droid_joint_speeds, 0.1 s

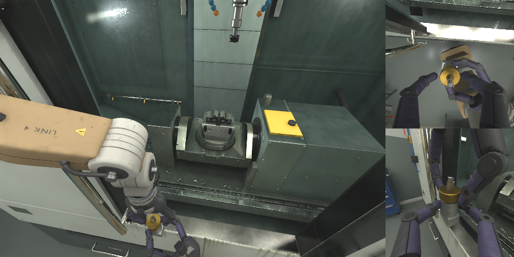R joints -17 9 -58 105 27 -3 82, 306 30 1099, 83 53 -16, 54 -84 -1, 28, tips 0 -23 145, 0 21 146. L joints 107 -8 -117 100 -59 12 -91, 309 33 1132, 0 0 -100, -31 -95 0, 48, tips 0 32 145, 0 -32 146. Torso joints 748. Base. Head -15 40. Camera 96 -23 1628, 74 -20 -64, -26 -97 0

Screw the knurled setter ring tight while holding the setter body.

[0.00, 0.00, 0.00, 0.00, 0.00, 0.00, 0.00, 0.90, 0.000, 0.000, 0.000, 0.000, 0.000, 0.000, 0.00, 0.00, 0.00, 0.00, 0.00, 0.00, 0.00, 0.62, 0.000, 0.000, 0.000, 0.000, 0.000, 0.000, 0.000, 0.000, 0.000, 0.00, 0.00, 0.00]
